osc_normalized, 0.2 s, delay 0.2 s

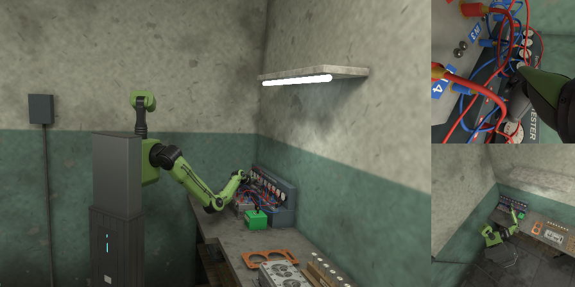R 634 -478 934, 26 -79 -55, 95 31 0, 14, tips 17 27 107, 17 68 108, 7 44 74, -10 40 66. Base. Camera -1016 -1001 1513, 87 46 -16, 48 -88 5

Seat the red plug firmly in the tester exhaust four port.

[0.011, -0.025, -0.021, 0.022, 0.002, -0.019, 0.71, 0.000, 0.000, 0.000, 0.000, 0.000, 0.000, 0.000, 0.000, 0.000, 0.000, 0.000, 0.000, 0.000, 0.000, 0.000]
